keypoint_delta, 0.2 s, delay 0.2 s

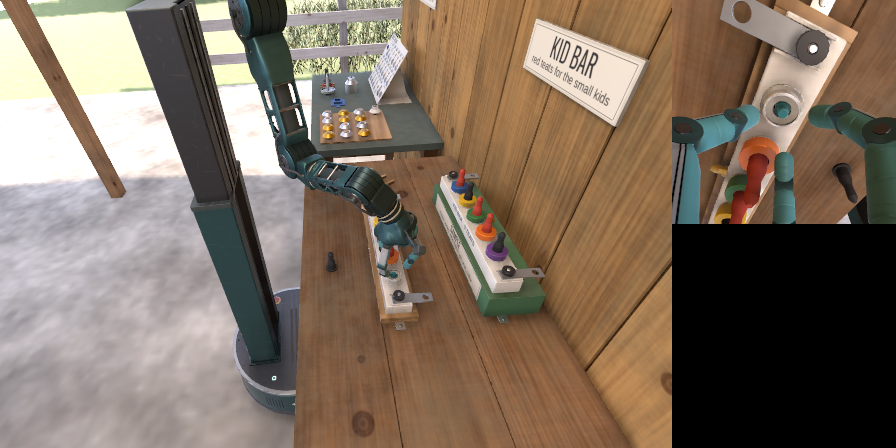R 110 645 615, 0 100 0, -100 0 7, 48, tips 0 -33 153, 28 16 152, -28 16 152. Base. Camera 747, -3 64 77, 100 5 0

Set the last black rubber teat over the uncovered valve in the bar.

R437498534495499502504499501i500500500m499500500 B500500500
